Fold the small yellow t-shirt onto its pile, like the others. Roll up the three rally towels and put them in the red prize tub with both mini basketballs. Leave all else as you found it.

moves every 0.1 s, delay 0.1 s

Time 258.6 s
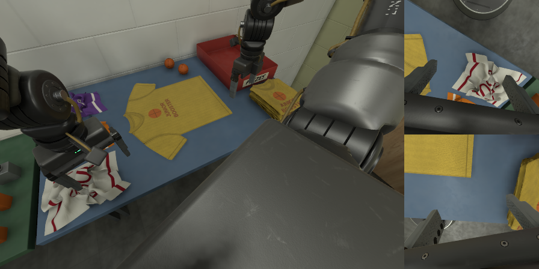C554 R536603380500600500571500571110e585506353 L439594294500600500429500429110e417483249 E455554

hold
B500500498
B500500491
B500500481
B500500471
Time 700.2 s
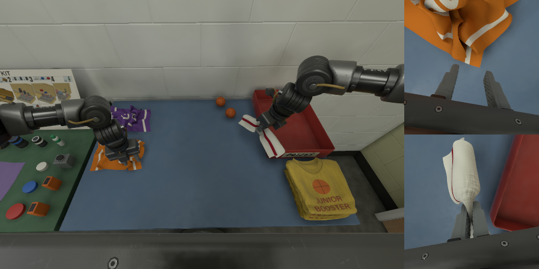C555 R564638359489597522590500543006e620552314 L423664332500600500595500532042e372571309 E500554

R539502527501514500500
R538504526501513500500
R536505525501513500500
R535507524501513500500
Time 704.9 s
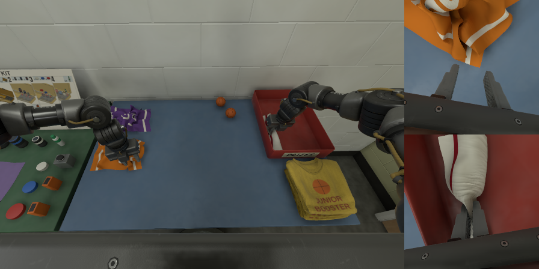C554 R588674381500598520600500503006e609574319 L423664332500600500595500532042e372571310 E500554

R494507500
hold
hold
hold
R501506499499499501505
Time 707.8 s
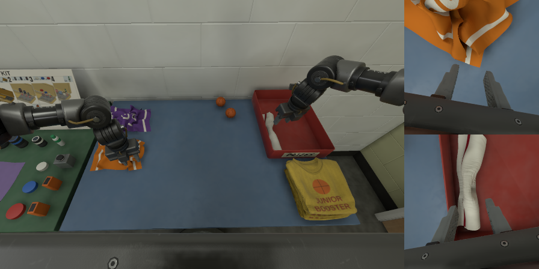C554 R589647374499598520598497519046e621556314 L423664332500600500595500532042e372571310 E500554

hold
hold
R495499496499492499500 L501505500500501500493
R490498491499485497500 L501511500500501500485
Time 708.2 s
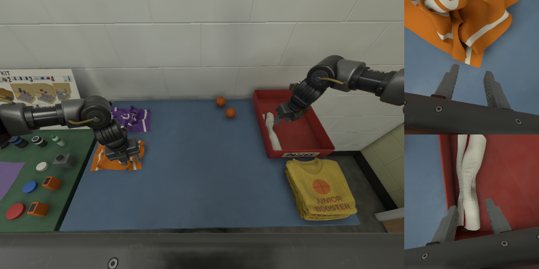C555 R588647374499598519597496522046e621556314 L423665332500600500595500531042e372571309 E500554

R487497489499481496500 L501514500500501500500
R487498489499481496500e498491501 L501514501500501500480
R488498489499481497500 L501514501
R488498489499481497500 L502514501501502500491
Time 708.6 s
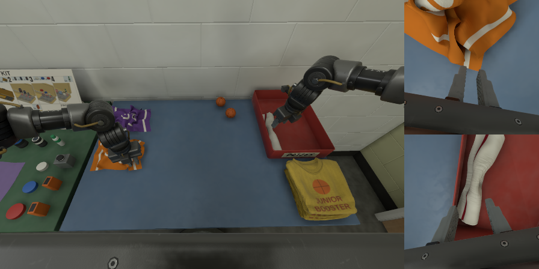C555 R584646369500598518588492547046e620554314 L424671333500600500595500530019e374575310 E500554

R488498489499481497500 L502514500
R488498489500481497500 L502513501
R488498489500481497500 L500510501
R488498489499481497500 L500508500
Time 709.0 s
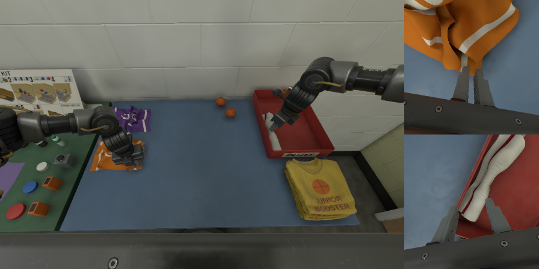C555 R579646365499599517572489568046e619553315 L424676333500600500596500529010e375578310 E500554

R487497489499481496500 L501506499500501500500
R488498489499481497500 L500506500
R489499491499481497500 L500505501
R491501493499481497500 L500503500
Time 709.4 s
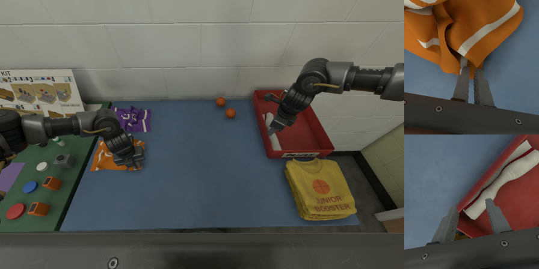C555 R574645361499599516551487585046e618551316 L424678333500600500596500528010e376580310 E500554

R491502494500480497500e494494504
R491503494500479497500e494496504 L501502500
R491503494500479497500e494497504 L505502500500499500500
R491503494499480497500 L510502500500498500500
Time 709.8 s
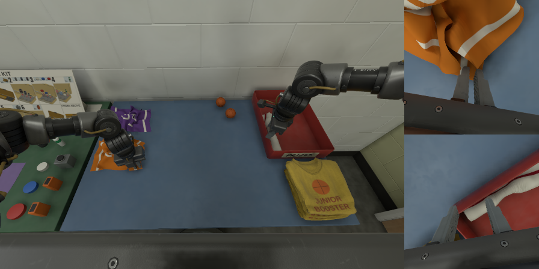C554 R570646359500599515525485596046e616550318 L425679333500600500596500528010e377580310 E500554

R491502495499480497500 L514502500500497500500
R492503494499480497500 L515502501499497500500
R492503494500480497500 L515502501499497500500
R491503494500479497500 L515502501500497500500
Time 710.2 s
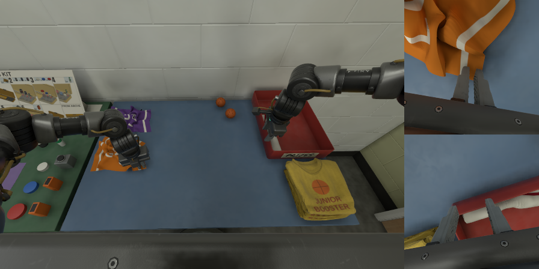C554 R567648356500599514497486599046e613550319 L430679334500600500595500532010e381582312 E500554

R491502494500479497500 L517502500500496500500
R491502494500480497500 L520502501500495500500
R492502494500480497500 L522502501500494500500
R492503494499480497500 L523502502500494500500
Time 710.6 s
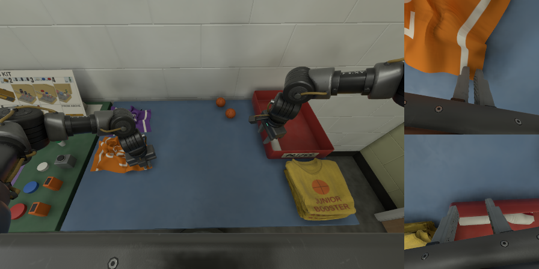C554 R563649354500599514468486594046e611550321 L437679334499600500592500538010e387583316 E500554

R491503495499480497500e491496505 L523502501500494499500
R491503494499480498500 L523502502500494499500
R491502494500480498500 L523502501500493500500
R491502493500480497500 L524502501500493500500
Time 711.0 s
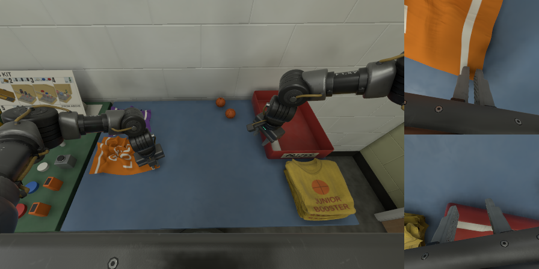C554 R560650351499599513443489581046e609550322 L446679335500600500589500546010e394585319 E500554

R491503494500479497500 L524502501500494500500
R492503495499479497500 L523502502500494500500
R492503494499480498500 L523502502500494500500e520503509
R491502494499480498500e491497504 L523502502500493500500e522498511
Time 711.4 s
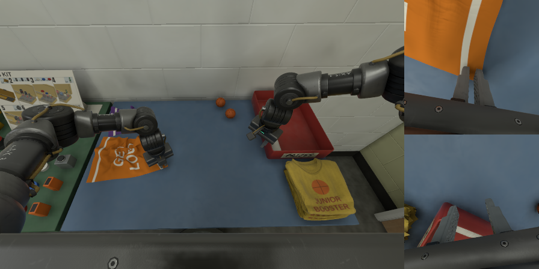C554 R557651349500599513422492562046e605549324 L455679335500600500585500553010e402586322 E500554

R491502494500480498500 L523502501500494500500e522494511
R491501495500480497500 L523502502500494500500e523495509
R492503494500480497500 L523502502500494499500e521501506
R491503494499479497500 L523502502500493499500
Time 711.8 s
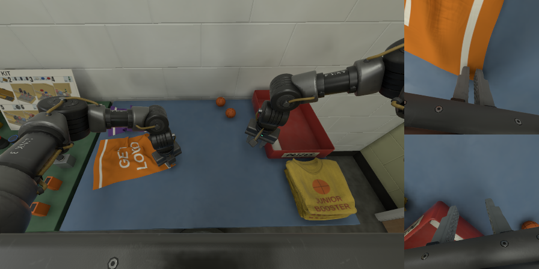C554 R553651346500599512407495537046e601547325 L464678336500600501580500560010e410584325 E500554

R491503494499479498500 L523502501500493500500
R491503494499480498500 L522502501500494500500
R492503494500480498500 L521502501500495500500
R492503494500480498500 L517502501500495500500e518498503
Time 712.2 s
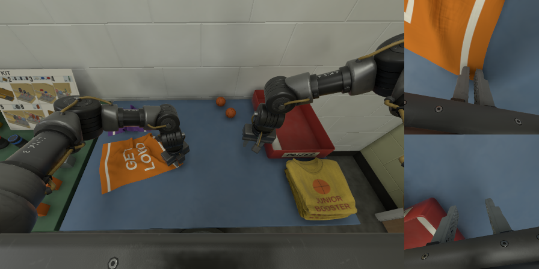C554 R550652344500599511400499510046e598547327 L473678337500600500575500566010e418585326 E500554

R491502494500479498500 L516502501500495500500e517495504
R491502494499479498500 L515502502500495499500e516495504
R491503494499480498500 L515502502500496499500
R492502495500481498500 L514502502500496500500
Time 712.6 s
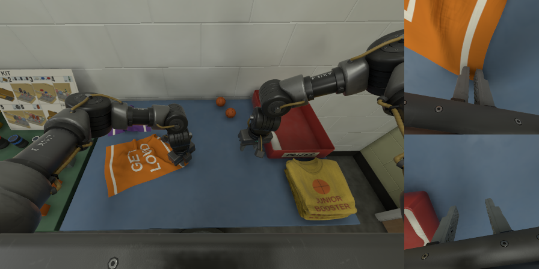C554 R546653342499599510402501481046e595547328 L479678337500600500571500571010e425583328 E500554

R495502496500488498500 L510502501
R498501499500495499500
hold
hold
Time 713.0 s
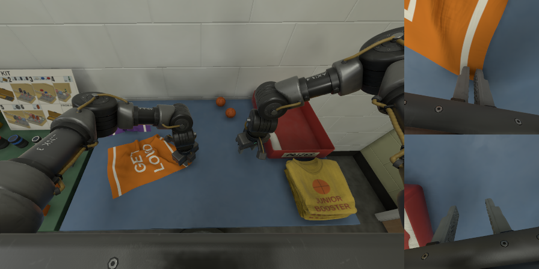C554 R545653341500599511405503470046e593547329 L481678338500600500569500572010e427584328 E500554

hold
R496500500 L499496500500500500503
R492501499500499500500 L499490500500500500506
R488502499500498500500 L499485501e498484505
R486503499500497500500 L497483502500500500506e498480506
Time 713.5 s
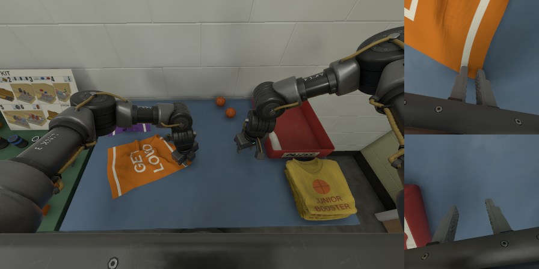C555 R542654340500599510405503469046e591548329 L481675337500600501569500572016e426581329 E500554

R484503498500497500500 L494481503499501500500e495479506
R482503498500497500500 L490480506499502500505e489482504
R479504498500497499500 L486478510500504500500e485482503
R477504498500497499500 L482479514500506500505e483481502
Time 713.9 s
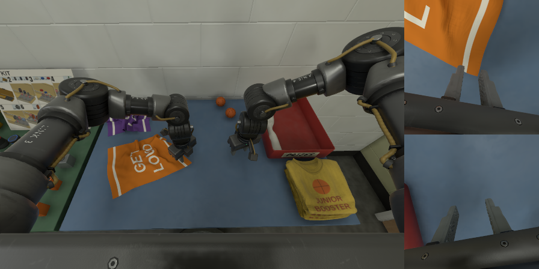C555 R535655340500599510406503465046e584549331 L477667340500600500571500570026e423573331 E500554

R474505497500496500500 L478482516500507500500e481482501
R472505498501496500500 L477488517500508500500e482485500
R469506498501495500500 L477494517500508500500
R465507497501495499500 L477497519500507500505
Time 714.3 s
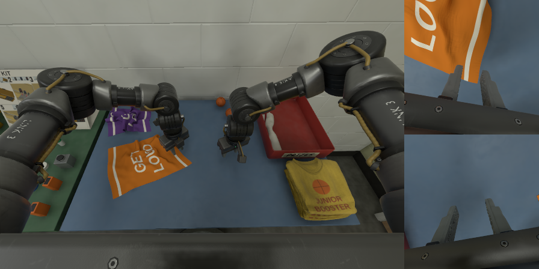C555 R524658339500599511409504460046e573552333 L468662347500600500578500562031e416567331 E500554

R463507497501495499500e462507502 L477500519501507500500
R460507496501495500500e459505500 L477500520502508500503
R458507496501495500500 L476500521502509500500
R455508496501494500500 L475499523502509500503
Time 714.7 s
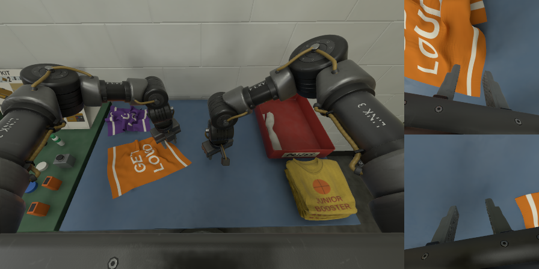C555 R508660338500599512412505453046e557554333 L459661355500600502585499553039e410565330 E500554

R453509496501494499500 L474500523502509501500
R450509496501493499500e456516491 L473500524503509501500
R447510496501493499500e458525488 L472500526503510501500
R450510495501494499500e462528486 L473500526503510500500
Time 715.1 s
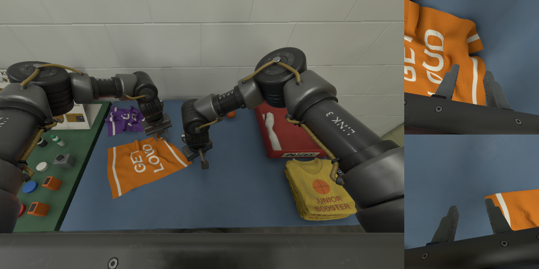C555 R488664336500599513417507445046e539561330 L448661365500600505591498542042e406563329 E500554

R467506496501496500500e476519490 L482499517502506500500
L492499506501502500503
L501499500
R502500500
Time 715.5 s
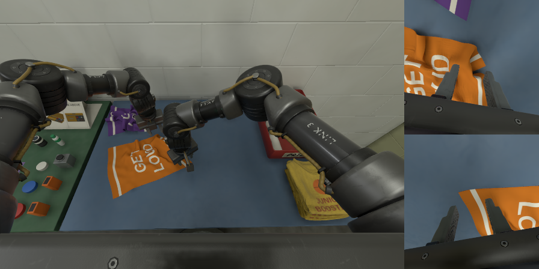C555 R480665335500599514419508442046e533566327 L444661369500600507593497537045e404562329 E500554

hold
hold
hold
L500500500
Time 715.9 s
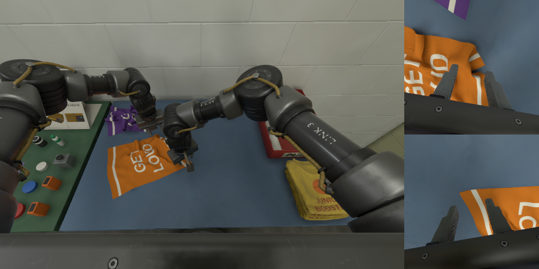C555 R480666335499599514419508443046e533566327 L444661369500600507593497537045e404562329 E500554

R501501500 L501501500500502501493
R499505501498500500500 L502504500500508501500
R497509502496500500500 L502508500499515501487
R496512502495500500500 L502511501498519501500
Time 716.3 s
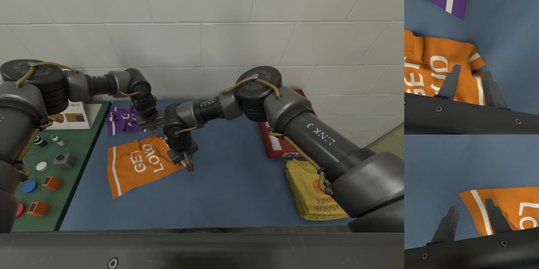C554 R479667336499599511418506442046e532567327 L444662369500600507596498527032e405563329 E500554

R496512502495500500500e496514496 L503511501498520501493
R497512501495500500500 L504510501499520501500
R497512501495500500500 L504510500498520501494
R496512501496500500500 L503510500498520501500
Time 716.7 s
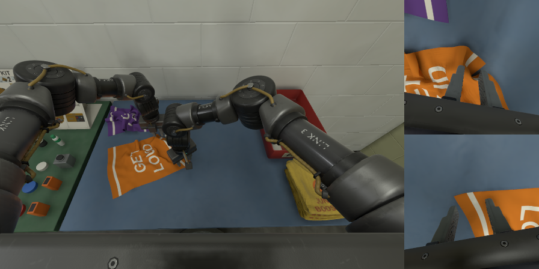C555 R478672336500600504418502442046e530572325 L446667369500600504600500500019e410564330 E500554

R496512502496500500500e491513494 L503510500498520500494
R497511501e496514494 L502511500499520500500
R499510500e497510496 L502511501499519500495
R500507500500500500500 L503511501499520501500
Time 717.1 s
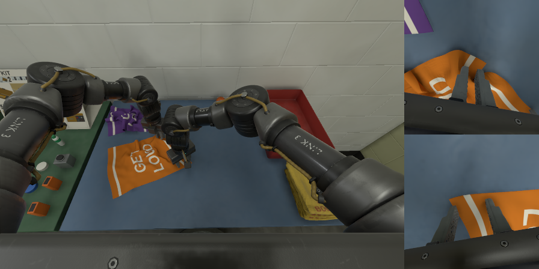C555 R477677337500600500418500442046e528577323 L447672370500600502596500472005e414566331 E500554

R501504500 L504510500498519500500
R501502500500500500497 L502509500499513500500
R501502500500500500492 L501509500
L500509500500502500500
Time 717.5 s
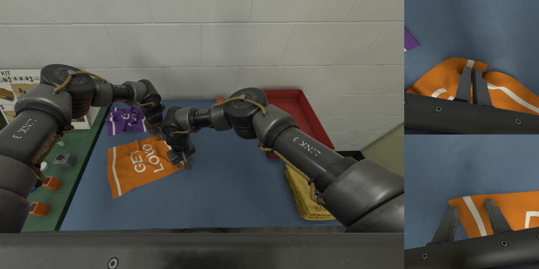C554 R477678337500600500418500442038e527578323 L447675370500600500589500455005e417568331 E500554

R500502500500500500493 L500508500
L500506501
L500505500
L500503500
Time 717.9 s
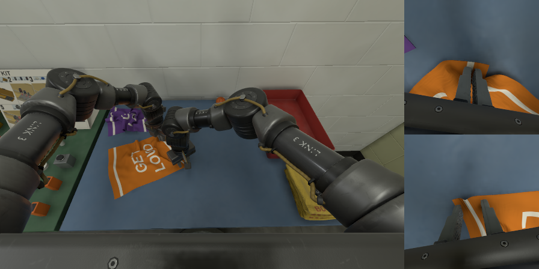C554 R477678337500600500418500442031e527578323 L447678370500600500589500454005e418570331 E500554

hold
R500502500500500500494
hold
hold
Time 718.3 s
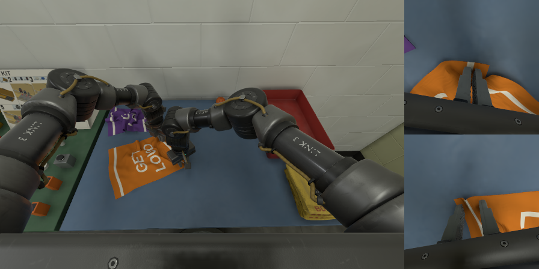C554 R477678337500600500418500442025e527578323 L447678370500600500589500454005e418570331 E500554

hold
R500502500500500500493 L500502501500496500500
L501502504500489500500
R501502500500500500494 L502502507500483500500
L503502508500480500500
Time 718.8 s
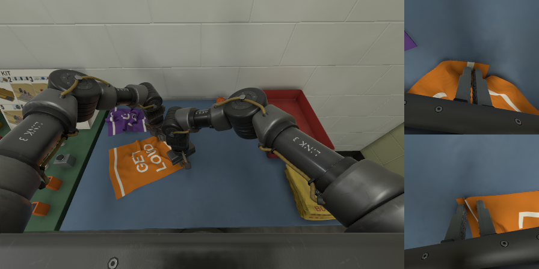C554 R477678337500600500418500442013e527578323 L448678371500600500594500465005e420571331 E500554

R501502501500500500495 L503502508500480500500
L502502507500480500500
R500502500500500499495 L502502507500481500500
L502502507500481499500
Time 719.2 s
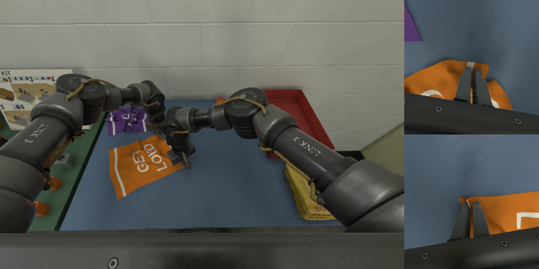C554 R477678337500600500418500442003e527578323 L449678374499600500600501491005e422574331 E500554

L503502508500480499500
L502502508500480500500
L503502507500480500500
L503502507501480500500
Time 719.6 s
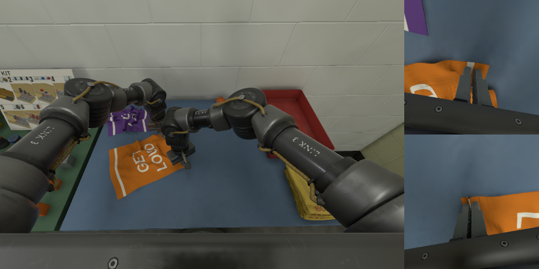C554 R477678337500600500418500442003e527578323 L450678377500600500598500518005e426576331 E500554

L502502508501480500500
L502502508500480500500
L502500506500484500500
L502497503
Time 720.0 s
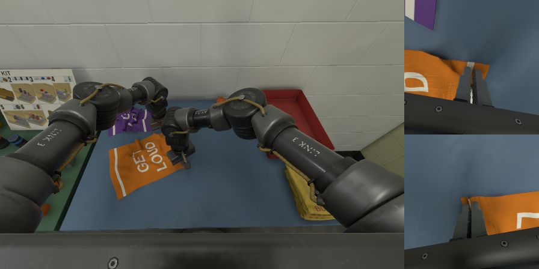C554 R477678337500600500418501442003e527578323 L450678380500600500590500543005e430578330 E500554

L500494501500498500514
L497491499
L495491498500500500526
L495492497
